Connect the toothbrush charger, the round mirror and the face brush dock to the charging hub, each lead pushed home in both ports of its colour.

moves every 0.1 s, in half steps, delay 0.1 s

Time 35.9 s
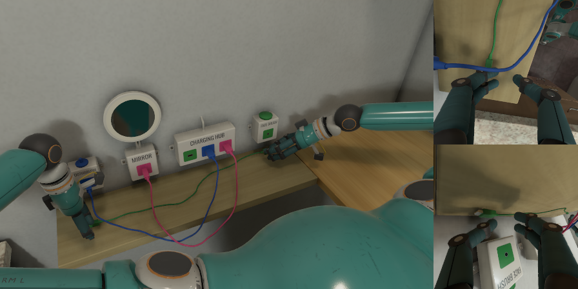C538 R540653432424562520462482409028t500477645i512522646m488522647e652601392 L423651364510599504554498416023t500521646i512480647m488481647e405587288

hold
R492504516 L492508514
R483508532 L486516527
R482510533 L487520529
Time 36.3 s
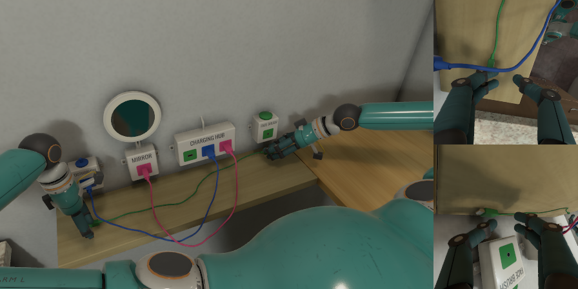C538 R539653434424562520462482410028t500477645i512522646m488522647e652602393 L422652366510599504554498416023t500521646i512480647m488481647e405587289

R488510528 L487516525
R494510517499502502500 L492512516i500499500
R497512512 L495514511
R499512506500500500500 L497514505i500493503
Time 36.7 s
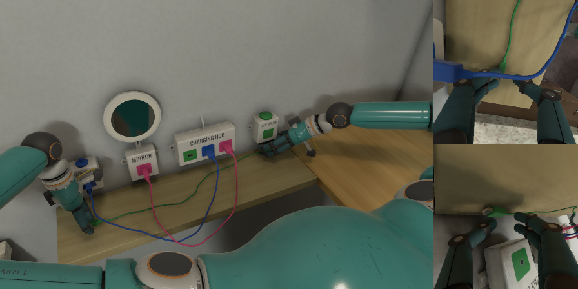C538 R537655439424561520461481410028t500477645i512522646m488522647e648605397 L420654370510599504554498416020t500521646i512487644m488481647e403589294

R500510500 L501514498i500490504
R503504488497496498500 L507514485i500487506
R506500475493492496500 L513514475i500486506
R508496468489488495500 L516514466498500499500i500486506
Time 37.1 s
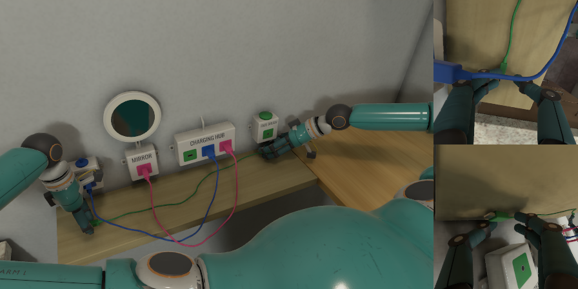C538 R537657438424562517463480409028t500477645i512522646m488522647e648606397 L420654370509599505554500416021t500521646i512484644m488481647e403589294

R510498464485484493500 L519518458i500490505
R510498461483480494500e500494500 L519520453i500495504
R508496460483480494500 L519522453i500504503
R508496460484482492500 L514524466i500512502
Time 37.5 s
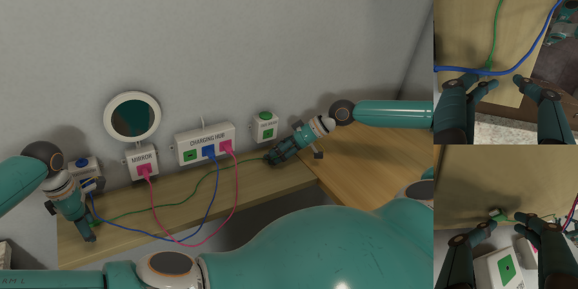C538 R540656428426567499475470408028t500477645i512522646m488522647e649604396 L424653362508599509554503416033t500521646i512461649m488480647e406584285

R508498460484482492500 Li500519500
R507496462483480494500 Li500524498
R508496465483482494500 L499516497i500517497
R506498478490490496500 Li500508497
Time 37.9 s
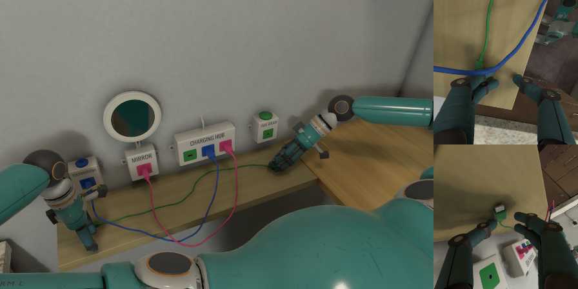C538 R542656419431569480485459410028t500477645i512522646m488522647e649605397 L425656360509599506554500416023t500521646i512480648m488481647e406584284

Li500502498
Li500498499
R500500500
R500498500 L500500500i500498500
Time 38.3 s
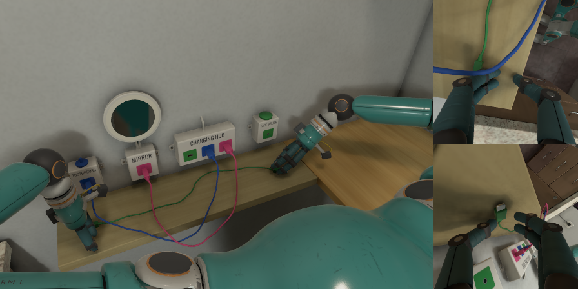C538 R542655418431569478486458410028t500477645i512522646m488522647e649605397 L425656360509599505554499416022t500521646i512482646m488480647e406584285

R500484500 L499490502498500503500
R500470500498500499500 L495478504496502507500
R506468494497508498500 L493476512496504507500
R509470489492518498500 L490484520
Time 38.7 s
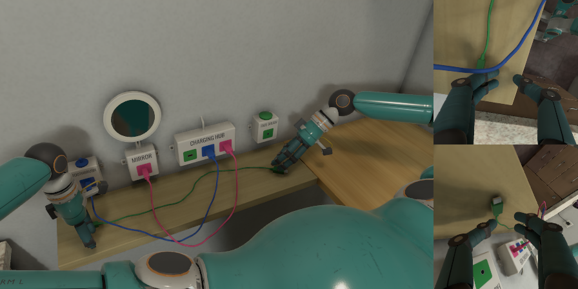C538 R543651418431569478485458410028t500477645i512522646m488522647e649604397 L424653360506600503553499415023t500521646i512481646m488481647e406585286

R509474489484538495500 L490494524
R506480490476556493500 L488500528
R505486491473564490500 L487502529
R502490492473566490500 L488502528
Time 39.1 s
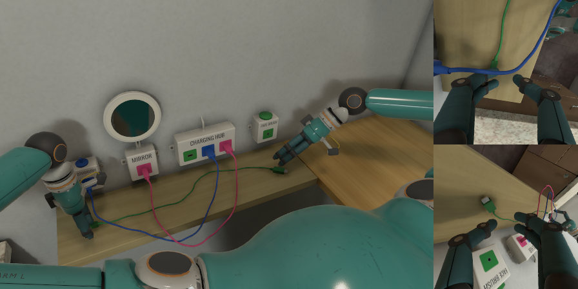C538 R544646416430571492457449426028t500477645i512522646m488522647e653598391 L421652366506600502552499415023t500521646i512481646m488481647e404587291

R501492494473566490500 L489504521
R500492496472566492500 L493508515
R499496494472566492500 L498510508
R498496496472566492500e481490516 L501510506
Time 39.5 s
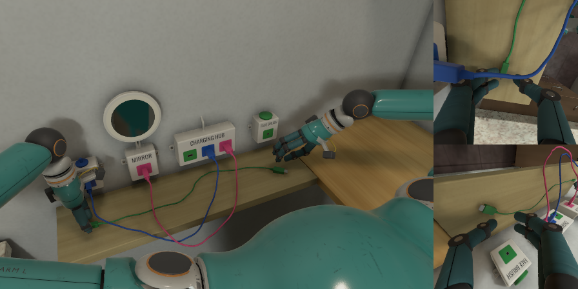C538 R545644416436576511426442466028t500477645i512522646m488522647e654594388 L420653370506600502552499415023t500521646i512481646m488481647e403589296

R497496498470568491500 L501510503
R497496498471566489500 L502510501
R497498498471568489500 L501508498
R497500498473566490500 L501508498
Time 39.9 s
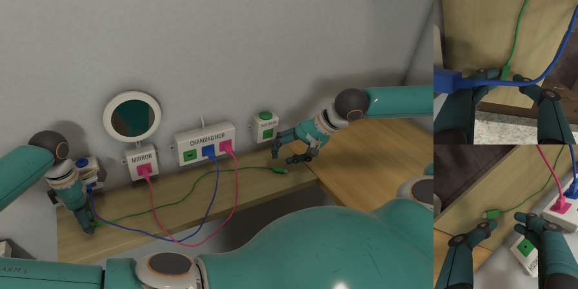C538 R545644415451584523417447517028t500477645i512522646m488522647e649593394 L420655371506600502552499415023t500521646i512481646m488481647e402591296

R496500500472566492500 L502504497
R496500500472568492500e445492539 L504502493
R496500500473566490500 L505500489502498501500
R494502501473566490500 L507500485500496500500
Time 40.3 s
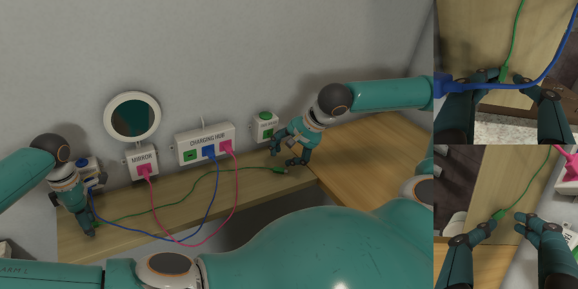C538 R544644415469592525435460565028t500477645i512522646m488522647e639592403 L420656370505600502552499415023t500521646i512481646m488481647e403590296

R493504503473566490500 L510500480500494500500
R495504504473566490500e450488523 L511500479500492500500
R495506504473566490500 L512500477500492500500
R495506504473566490500 L512500477500494500500
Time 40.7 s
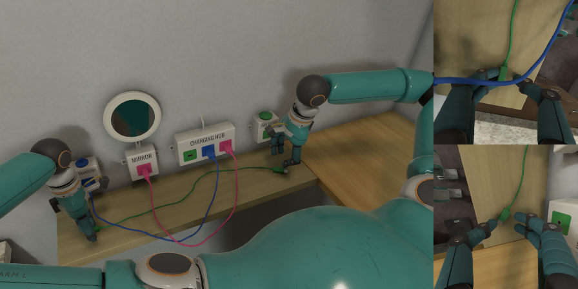C538 R544645416487598517473480594028t500477645i512522646m488522647e627591409 L422656365505600503556499417023t500521646i512481646m488481647e404588292

R494510506473566490500 L512500477500494500500
R494512510475562491500 L511500479500494500500
R494518513481546493500 L506500487498496499500
R493522515489530495500 L503500495498498499500
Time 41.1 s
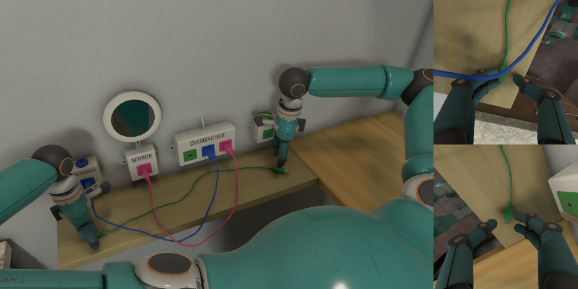C538 R543647417499600501518499598028t500477645i512522646m488522647e619591413 L425656361505600503560500420023t500521646i512481646m488481647e405586288

R495514509496514500500 L500500500
hold
R500500500
hold
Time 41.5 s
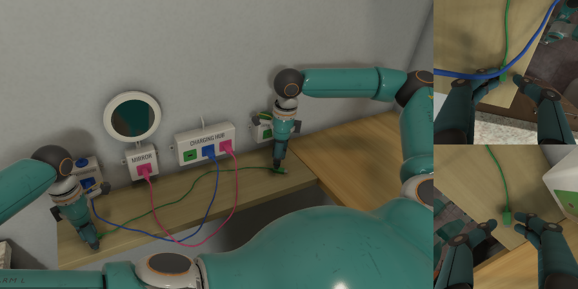C538 R542650419500600498527502596028t500477645i512522646m488522647e617593414 L425656360505600502560499420023t500521646i512481646m488481647e405586287

R500504500500500500500 L501500503
R501514503 L503502507499502502500
R501528503500502500500 L507502511497506505500
R501532503 L509504515497508505500
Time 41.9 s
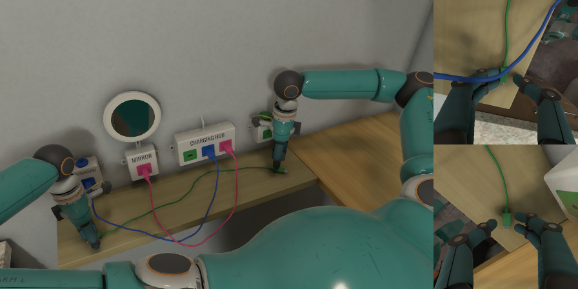C538 R542652419500600498528502596028t500477645i512522646m488522647e617593414 L425656361504600502559499420023t500521646i512481646m488481647e405586288

R501528503501502498500 L509504515495506504500
R500522500 L505502510
R500516500e500500500 L502502504
R500508500 Lm500498500
